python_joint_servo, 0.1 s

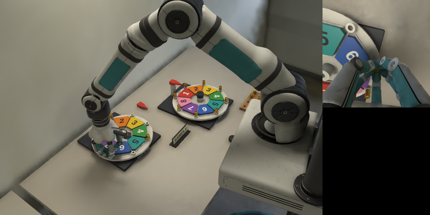R joints -14 43 97 0 39 -24, 601 140 67, 0 0 -100, 79 62 0, 6, tips 0 -11 145, 11 -3 146, 7 9 147, -6 9 146, -10 -3 146. Torso joints 708. Base. Camera 13 726 912, 40 -67 -63, -89 -46 -7
arm.servo_j([-0.250, 0.754, 1.698, 0.002, 0.686, -0.417])
arm.gripper.move(0.006)
arm.move_thumb(0.000, -0.011, 0.145)
arm.move_index(0.011, -0.003, 0.146)
arm.move_middle(0.007, 0.009, 0.147)
arm.move_ring(-0.006, 0.009, 0.146)
arm.move_little(-0.010, -0.003, 0.146)
torso.move(0.708)
base.move(0.000, 0.000, 0.000)

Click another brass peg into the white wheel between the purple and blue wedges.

arm.servo_j([-0.251, 0.778, 1.694, 0.001, 0.671, -0.415])
arm.gripper.move(0.022)
arm.move_thumb(0.000, 0.011, 0.130)
arm.move_index(-0.020, 0.007, 0.119)
arm.move_middle(-0.013, -0.019, 0.118)
arm.move_ring(0.013, -0.018, 0.119)
arm.move_little(0.021, 0.007, 0.119)
